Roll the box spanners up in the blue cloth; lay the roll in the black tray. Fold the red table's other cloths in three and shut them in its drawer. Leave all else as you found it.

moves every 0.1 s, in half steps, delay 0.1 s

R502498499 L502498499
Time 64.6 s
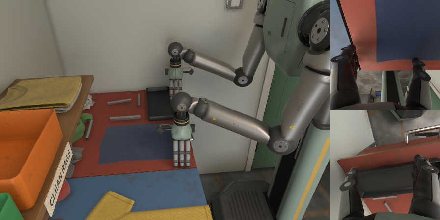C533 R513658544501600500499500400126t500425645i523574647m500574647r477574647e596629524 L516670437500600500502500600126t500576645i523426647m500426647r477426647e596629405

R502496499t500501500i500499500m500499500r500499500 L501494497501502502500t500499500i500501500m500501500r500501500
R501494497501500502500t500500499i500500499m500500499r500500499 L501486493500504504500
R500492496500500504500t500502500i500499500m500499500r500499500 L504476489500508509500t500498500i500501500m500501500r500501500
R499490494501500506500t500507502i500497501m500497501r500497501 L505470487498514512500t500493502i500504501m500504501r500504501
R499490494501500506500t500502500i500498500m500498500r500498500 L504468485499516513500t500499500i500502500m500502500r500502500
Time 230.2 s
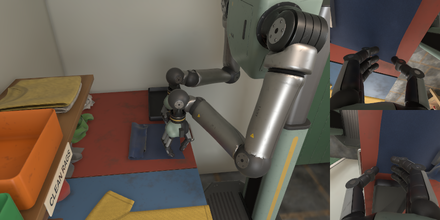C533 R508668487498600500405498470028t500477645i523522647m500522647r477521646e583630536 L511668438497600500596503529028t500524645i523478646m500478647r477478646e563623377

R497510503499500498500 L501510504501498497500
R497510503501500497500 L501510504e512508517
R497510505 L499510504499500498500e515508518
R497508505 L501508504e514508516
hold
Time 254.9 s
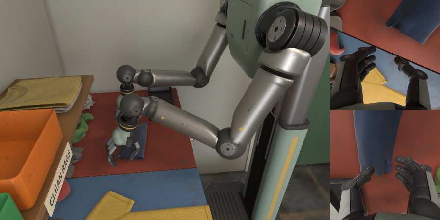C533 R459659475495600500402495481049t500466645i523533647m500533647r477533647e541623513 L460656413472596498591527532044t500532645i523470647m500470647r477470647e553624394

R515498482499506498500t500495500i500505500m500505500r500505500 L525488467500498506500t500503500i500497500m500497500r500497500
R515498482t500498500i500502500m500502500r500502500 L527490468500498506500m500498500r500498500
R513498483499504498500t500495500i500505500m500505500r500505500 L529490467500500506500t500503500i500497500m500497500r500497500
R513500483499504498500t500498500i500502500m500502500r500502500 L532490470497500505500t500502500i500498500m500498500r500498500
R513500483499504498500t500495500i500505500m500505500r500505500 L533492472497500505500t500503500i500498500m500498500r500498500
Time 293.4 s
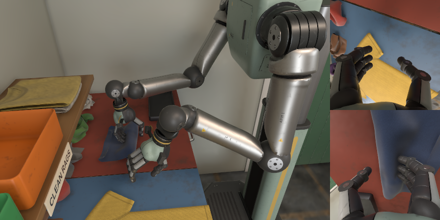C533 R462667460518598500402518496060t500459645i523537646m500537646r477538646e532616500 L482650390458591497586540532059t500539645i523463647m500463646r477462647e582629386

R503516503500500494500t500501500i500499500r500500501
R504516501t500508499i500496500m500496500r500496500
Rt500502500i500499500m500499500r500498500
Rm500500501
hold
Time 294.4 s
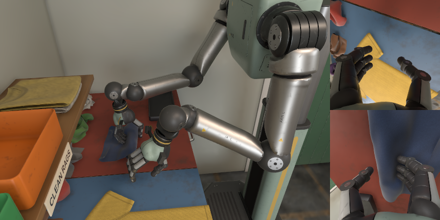C533 R462668461520598501402520496054t500463645i523536646m500535646r477536647e531614499 L482650390458591497586540532059t500539645i523463647m500463647r477462647e582629386

R508512504500500494500t500503500i500497500m500497500r500497500
Rt500505500i500496500m500496500r500495500
R508514504500500494500i500496501m500496501
Rt500504500i500496501m500496501r500496501
Rt500503500i500496501m500497501r500497501
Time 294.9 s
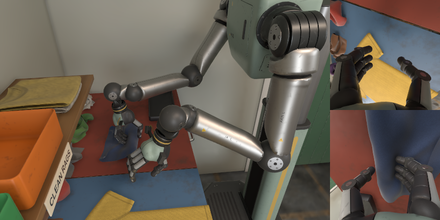C533 R462669461522598501403522496046t500468645i523532646m500531646r477531646e530614498 L482650390458591497586540532059t500539645i523463647m500463646r477462647e582629386

Rt500505499i500499500m500499500r500499500
Rt500510498i500496500m500496500r500496500
Rt500515496i500494499m500494499r500493499
hold
hold
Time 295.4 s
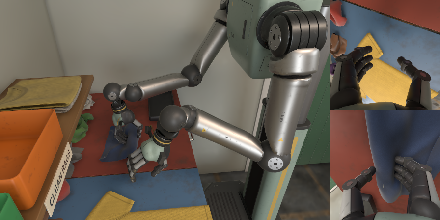C533 R462669461522598501403522496042t500470645i523531646m500530646r477530646e530614498 L482650390458591497586540532059t500539645i523463647m500463646r477462647e582629386

Ri500494500m500494499
R508512504t500507499i500496500m500496500r500496500
Rt500504500i500498500m500497500r500497500
hold
hold
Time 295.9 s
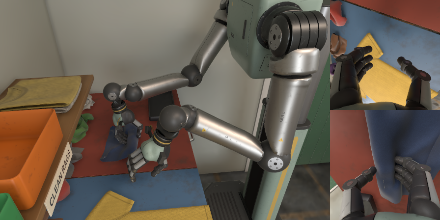C533 R462669460523597501403523496041t500470645i523529646m500529646r477530646e530614498 L482650390458591497586540532059t500539645i523463647m500463646r477462647e582629386

Rt500506499
Rm500498500
hold
hold
hold
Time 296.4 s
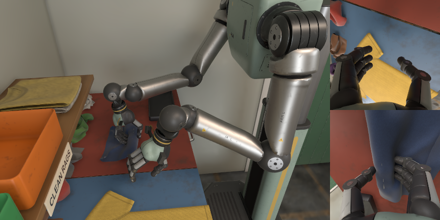C533 R462669460522597501403522496041t500470645i523529646m500529646r477529646e530614498 L482650390458591497586540532059t500539645i523463647m500463646r477462647e582629386

hold
hold
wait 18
R508512504502500499500
R510510505501500502500
R510510505500502506500
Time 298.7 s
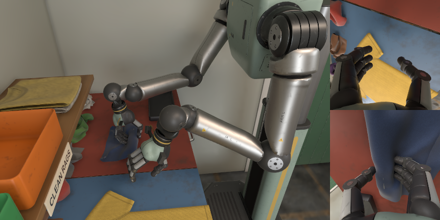C533 R462669460521598501402521496041t500470645i523529646m500528646r477529646e531614499 L482650390458591497586540532059t500539645i523463647m500463646r477462647e582629386

R510510505499502511500
R510508505501500515500
R510506505501500515500
R510506505499500515500
R509506503499500517500
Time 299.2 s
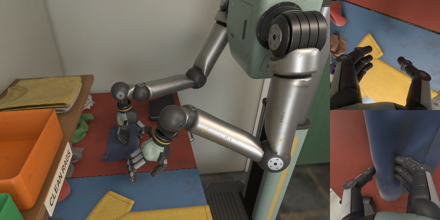C533 R464669461509600501401509496041t500470645i523530646m500529647r477529647e537620504 L482650390458591497586540532059t500539645i523463647m500463646r477462647e582629386

R508506504499500517500
R508506504499500517500
R509506503499500517500
R509506503499500515500
R509506503501500515500
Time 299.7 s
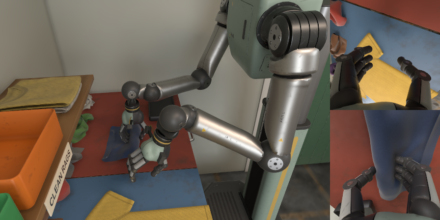C533 R465670461495600500400495496042t500471645i523531646m500530647r477529647e542623509 L482650390458591497586540532059t500539645i523463647m500463646r477462647e581629386

R509502501499500517500t500505499
R511498501499500517500t500504499i500497500m500496499r500497499
R513498502499500517500
R514502504499500517500t500505500i500496500m500495500r500496500
R513498502499500517500t500496501i500499500m500500501r500500501
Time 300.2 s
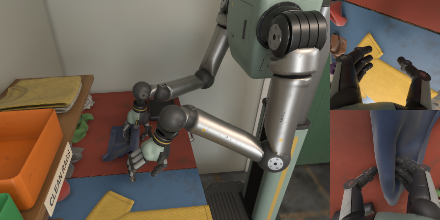C533 R467670461479598500402479496036t500474644i523528646m500528646r477528646e547626516 L482650390458591497586540532059t500539645i523463647m500463646r477462647e582629386

R515494501499500517500t500494501
Rt500494501m500501500r500501500
hold
Rt500496501
hold
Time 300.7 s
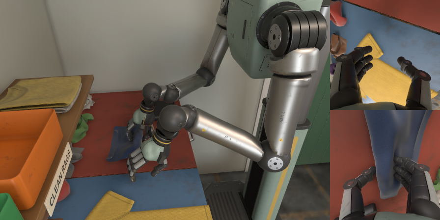C533 R469669461469595499405469496039t500471645i523528646m500528647r477528647e549627523 L482650390458591497586540532059t500539645i523463647m500463646r477462647e581629386

hold
R503500501
hold
hold
hold
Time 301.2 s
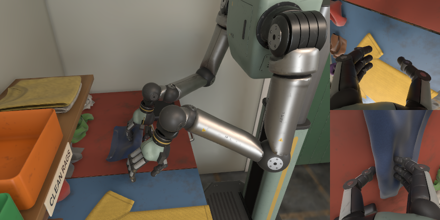C533 R469669461469595499405469496040t500471645i523528646m500528647r477528647e549627523 L482650390458591497586540532059t500539645i523463647m500463646r477462647e581629386

Rt500497500
hold
hold
hold
R503496501t500497500i500501500
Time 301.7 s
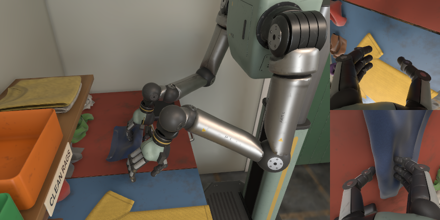C533 R469669461469595499405469496040t500470645i523528646m500528647r477528647e549627523 L482650390458591497586540532059t500539645i523463647m500463646r477462647e581629386

R503494501t500495501i500503501m500502500r500502500
R503490501t500495501
R503488501i500503500m500503500r500503500
R501486502t500498500i500503500m500504500r500504500
R501486504t500501500m500502500r500502500
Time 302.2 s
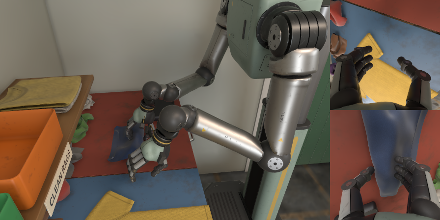C533 R469667461469595499405469497048t500465646i523531647m500531647r477531647e548627524 L482650390458591497586540532059t500539645i523463647m500463646r477462647e581629386

R500484506499500496500t500498499i500504500m500504500r500504500
R499482509499500492500t500500499i500502500m500502500r500502500
R497480509501500489500t500496500i500505500m500505500r500505500
R495480510501500489500t500499500i500501500m500502500r500502500
R493480511501500489500t500496500i500504500m500504500r500504500
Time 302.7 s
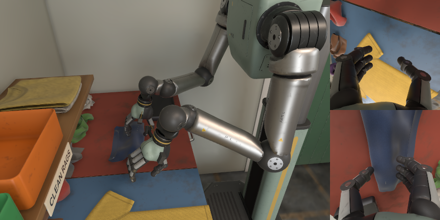C533 R468663463476597499403476496055t500463645i523536647m500535647r477535647e546626522 L482650390458591497586540532059t500539645i523463647m500463646r477462647e581629386

R496482512501500489500t500499500i500501500m500501500r500501500
R496482514501500489500t500495500i500504500m500504500r500504500
R496482518501500489500t500498500i500501500m500501500r500501500
R496484525501500489500t500495500i500504500m500505500r500505500
R495486529501500489500t500499500i500501500m500501500r500501500
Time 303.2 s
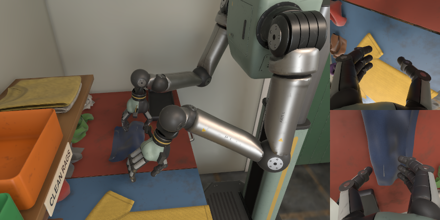C533 R467659467485599500401485496060t500460645i523538647m500538647r477538647e544625519 L482650390458591497586540532059t500539645i523463647m500463646r477462647e582629386

R494488534501500489500t500496500i500505500m500505500r500505500
R494492534501500489500t500499500i500502500m500501500r500501500
R497494528499500492500t500495500i500505500m500505500r500505500
R499494523501500496500t500493500i500507500m500507500r500507500
R501496515
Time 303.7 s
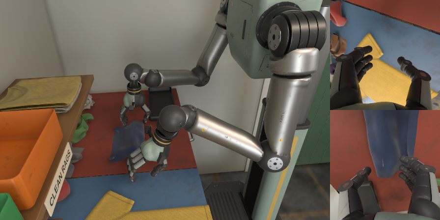C533 R465656475494600500400494496071t500455645i523544647m500544647r477544647e542624519 L482650390458591497586540532059t500539645i523463647m500463646r477462647e582629386

R500498506500500500500
hold
hold
hold
hold
hold
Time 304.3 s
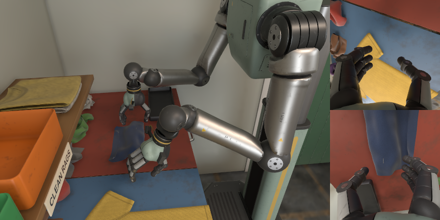C533 R465656476495600500400495496079t500451645i523548647m500548647r477548647e542624519 L482650390458591497586540532059t500539645i523463647m500463646r477462647e582629386

hold
hold
hold
hold
hold
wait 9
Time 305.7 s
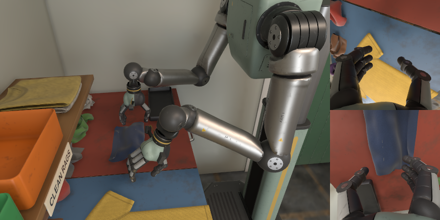C533 R465656476494600500400494496079t500451645i523548647m500548647r477548647e542624519 L482650390458591497586540532059t500539645i523463647m500463646r477462647e582629386

hold
hold
hold
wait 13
R497498503t500501500i500499500m500499500r500499500 L495500510t500499500r500501500
R491500505500498500500t500503500 L485502520499502498500t500498500i500502500m500502500r500502500
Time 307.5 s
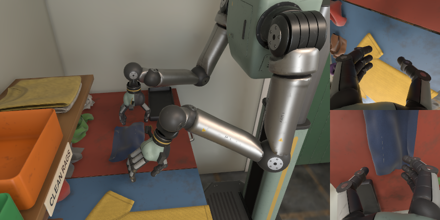C533 R465656476494600500400494496079t500451645i523548647m500548647r477548647e542624519 L482650391458591497586540532059t500539645i523463647m500463647r477462647e582629386

R487500504500496500500t500502500i500500499 L477504527498502494500t500497500
R483500506500496500500t500505500i500498500m500498500r500498500 L475504532500502494500t500492499i500504500m500504500r500504500
R481500506500496500500t500499500i500499500m500499500r500499500 L472506537500502494500t500497500i500502500m500502500r500503500
R482500508501496502500t500503500i500496500m500496500r500496500 L469506540500504494500t500497500i500502500m500502500
R482500508501496502500i500495500m500495500r500495500 L469506540499504492500t500492498i500506499m500505499r500505499
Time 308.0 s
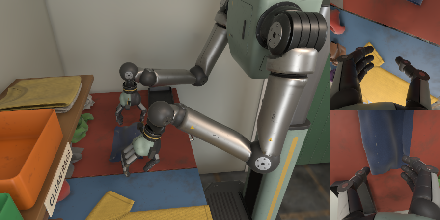C533 R460657477495600500400495493075t500454645i523546647m500546647r477546647e540623517 L475652399463593497588536530051t500534645i523465647m500465647r477466647e573628385

R480502509501494502500i500495500r500495500 L468508542499504492500t500497500i500503500m500503500r500503500
R478500509t500503500i500495500m500495500r500495500 L468508542500504494500i500501500m500501500r500501500
R480500509500496500500t500504500i500495500m500495500r500495500 L468508542500504494500t500495500i500503500m500503500r500503500
R479500507500494500500t500504500i500495500m500495500r500495500 L468506542500502494500t500499501i500503500
R480502509501494502500t500506500i500495500m500495500r500495500 L467506540500502494500t500499500i500501500m500501500r500501500
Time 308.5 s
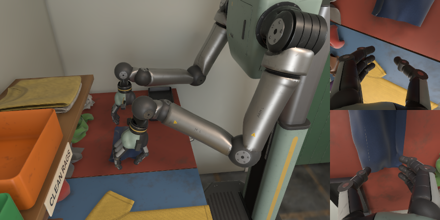C533 R454657479494600500401494488064t500457645i523539647m500539647r477539647e537621516 L466655409470595498592529527043t500529644i523469646m500469646r477469646e561626389

R480500509501496502500i500495500m500495500r500495500 L468510542499504492500t500493499i500504500m500504500r500504500
R482502508500496500500t500506500i500495500m500495500r500495500 L470512542499504492500t500498500i500502500m500502500r500502500
R481504506500494500500t500505500i500495500m500495500r500495500 L470512542499504492500t500499500i500501500m500501500r500501500
R481508506t500505500i500495500m500495500r500495500 L469512540501504491500t500496500i500503500m500503500r500503500
R481510506500496500500t500505500i500495500m500495500r500495500 L469512540501504491500t500500501i500501500m500501500r500501500
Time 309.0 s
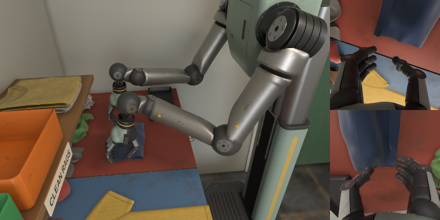C533 R448659481494600500402494483051t500464645i523532647m500533647r477533647e534620514 L457659421478598498595522524037t500526644i523472646m500472646r477472646e549623398

R483512506499496498500t500505500i500495500m500495500r500495500 L469512540499502492500t500498500i500504500m500504500r500504500
R485512505501496497500t500505500i500495500m500495500r500495500 L470514537499502492500i500500501m500500501r500500501
R485514505501496497500t500505500i500495500m500495500r500495500 L473516534501504491500t500495499i500502500m500502500r500502500
R487516504499496498500t500506500i500495500m500495500r500495500 L478516528501502489500t500499500i500501500m500501500r500501500
R491518503499496498500t500506500i500496500m500496500r500496500 L484516520501502485500t500501501i500501500m500501500r500501500
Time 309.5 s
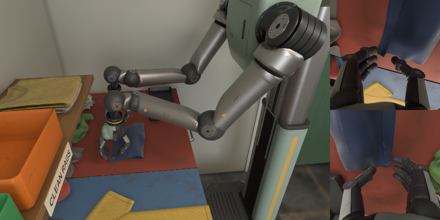C533 R443663483497600500402497480037t500471645i523525647m500526647r477525647e530617511 L448664431487599499597512521031t500523644i523475647m500475647r477475647e539617411

R492520501501498497500t500502500i500499500m500499500r500499500 L489516512502500487500t500495499i500504499m500504499r500504499
R496520499501500497500t500507498i500496499m500496499r500496499 L494516508501500491500t500501500i500501500m500501500r500501500
R500512500t500502500i500499500m500499500r500499500 L499510504t500498500i500501500m500501500r500501500
Rt500507498i500497499m500497499r500497499 Lt500502501i500501501m500501501r500501501
Rt500500501i500501500m500501500r500501500 L504496501500500500500i500501500r500501500
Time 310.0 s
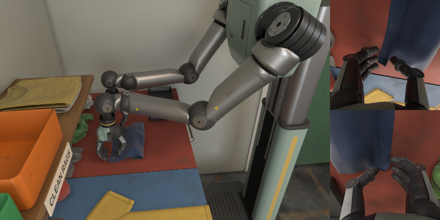C533 R441668483499600500402499478026t500477644i523521646m500522646r477521646e528616509 L446668433496600500598504521028t500522645i523477647m500477646r477477647e532612418

L502496499
Rt500498501 Lt500501500m500501500
hold
hold
hold
hold
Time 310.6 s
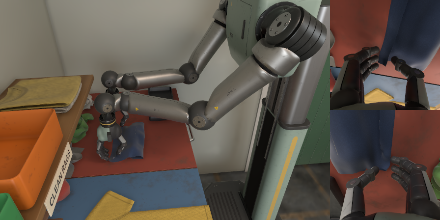C533 R441668483498600500402499479027t500477645i523522646m500522646r477522646e528616509 L446668433497600500598503521028t500524645i523478646m500478647r477478646e532612418

R502500499 L504502499
R504504499t500499500 L504506501i500499500
R504506499 L504506501499500498500
R506508500499500498500 L503506501t500501500m500499500r500499500
R506508500t500499500 L503506501501500497500
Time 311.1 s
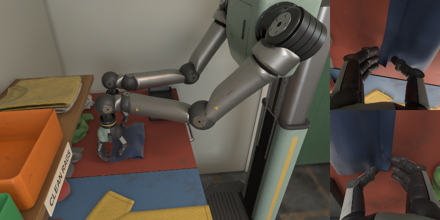C533 R442669483499600500402499479028t500476645i523522646m500522646r477522646e529616509 L446669433497600500598503521028t500524645i523477646m500478647r477478646e532612418

R506508498 L504508501501500496500
R504506499 L504506501
R504504499 L503506501
R504502499500500500500
hold
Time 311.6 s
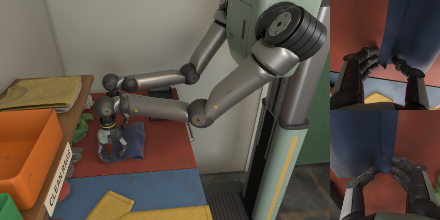C533 R443671483500600500402499479029t500476645i523522646m500522646r477522646e529616509 L446672434500600500598500521030t500525645i523477646m500477647r477477646e532611419

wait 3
R502500499 L504500499
R502502499 L504504499
R502502499 L502504499
R502504499 L502504499
L502506499
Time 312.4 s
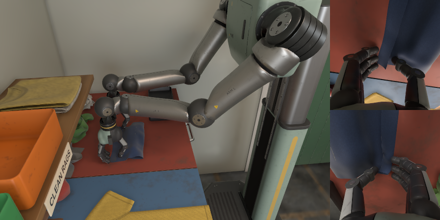C533 R443671482500600500402500479029t500476645i523522646m500522646r477522646e529616509 L446672434499600500598501521030t500525645i523477646m500477647r477477646e532611420

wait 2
L502504499
R503504501
Rt500501500m500499500 Lt500499500i500501500m500502500r500501500
Rt500503499r500499500 Lt500497500
Rt500509497i500497499m500496499r500496499 Lt500491498i500505499m500505499r500505499
Rt500514495i500494498m500494498r500494498 Lt500484495i500508498m500508498r500508498
R502504499t500515495i500492498m500493498r500493498 L502504499500500500500t500483494i500509498m500509497r500509498
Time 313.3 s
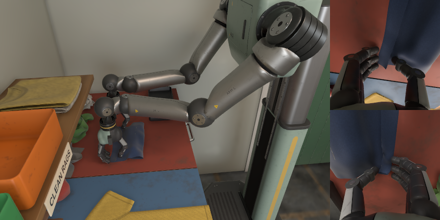C533 R443672482500600500402500479026t500478644i523522646m500521646r477521646e529616508 L446672434500600500598500521027t500524645i523479646m500479647r477478646e531611420

Rt500512496i500493499m500494499r500494499 Lt500487495i500507498m500508498r500507498
R504502501i500495500m500495500r500495500 L504502501t500494498i500504499m500506499r500504499
Rt500502500 L504502501t500501501i500501500m500503500r500501500
R503502501t500498502i500499501m500499500r500499500 L504502501t500504503i500499501m500500501r500499501
Rt500496503i500501501m500500501r500500501 L504504499t500505503
